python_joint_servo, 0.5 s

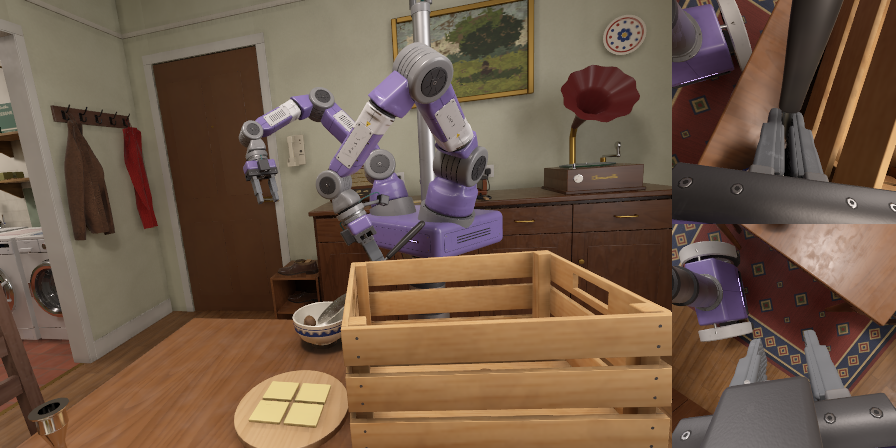R joints 36 21 31 99 -10 64 -92, 440 -234 333, 0 37 -93, 100 0 0, 40. L joints 11 42 24 119 -56 68 32, 337 180 175, -27 34 -90, 47 86 18, 8. Torso joints 264. Camera 826 800 418, -51 -84 -17, -84 53 -9
right.servo_j([0.622, 0.369, 0.534, 1.720, -0.172, 1.110, -1.607])
right.gripper.move(0.040)
left.servo_j([0.185, 0.740, 0.416, 2.084, -0.974, 1.181, 0.565])
left.gripper.move(0.008)
torso.move(0.264)

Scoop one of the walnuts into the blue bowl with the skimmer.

left.servo_j([0.109, 0.825, 0.407, 1.910, -0.876, 1.403, 0.491])
left.gripper.move(0.000)
